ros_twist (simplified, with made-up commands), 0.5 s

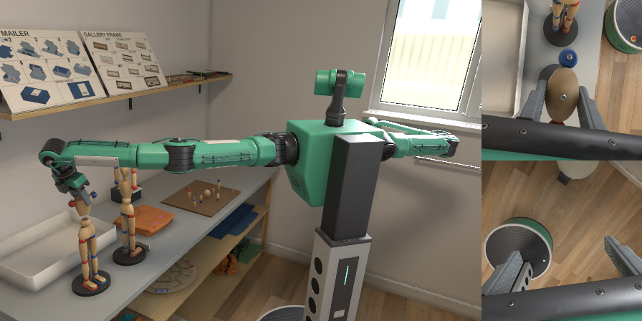R 419 -456 280, 0 0 -100, 0 -100 0, 110. L 57 932 346, 26 -29 -92, -73 -69 1, 39. Base. Camera -1159 783 927, 89 -30 -34, -30 -95 6

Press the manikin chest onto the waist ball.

right_twist: {linear: {x: 0.000, y: 0.000, z: 0.000}, angular: {x: 0.00, y: 0.00, z: 0.00}}
right_gripper: {position: 0.110}
left_twist: {linear: {x: -0.003, y: -0.001, z: -0.023}, angular: {x: 0.00, y: 0.00, z: 0.00}}
left_gripper: {position: 0.029}
cmd_vel: {linear: {x: 0.000, y: 0.000}, angular: {z: 0.000}}
